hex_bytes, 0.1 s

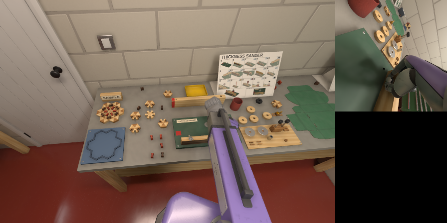R 347 781 435, 5 92 -39, 100 -3 4, 0, tips 15 34 121, 16 61 122, 7 33 81, -8 29 73, -17 31 64. Base. Camera 829, 0 80 60, 100 0 0

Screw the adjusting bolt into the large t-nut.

7FE7F17FA6888158A5FFF7FC7E880D7F781F8078007FF7EF8017F87E78018037EF800800800
